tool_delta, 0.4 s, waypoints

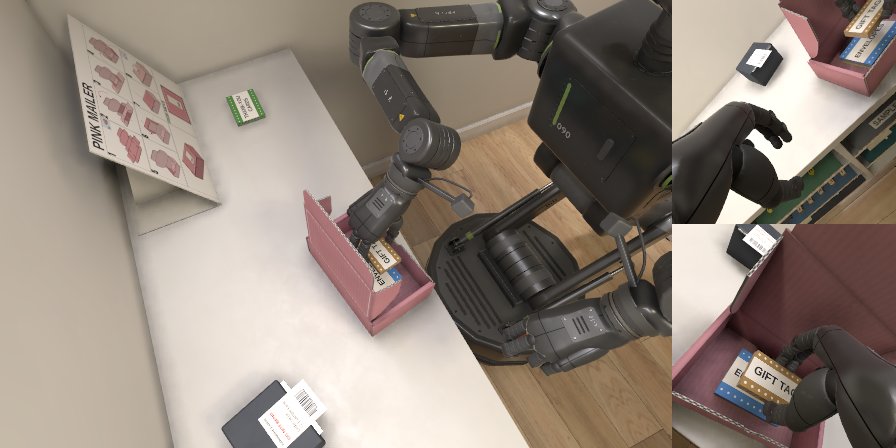R 42 682 344, 0 100 0, -82 0 -57, 43, tips 16 17 124, 24 75 126, 6 75 125, -10 43 56, -22 42 51. L 264 637 159, 0 100 0, 98 0 21, 43, tips 15 -18 124, 23 -76 125, 7 -76 125, -10 -40 66, -22 -39 59. Base. Camera 781, -4 86 50, 100 5 0

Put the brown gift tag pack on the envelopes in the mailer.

R499511539500500500485t501514498i499492499m500495499r500500500l501500500 L500500500500500500501t500500500m500500500l500500500 B500500500
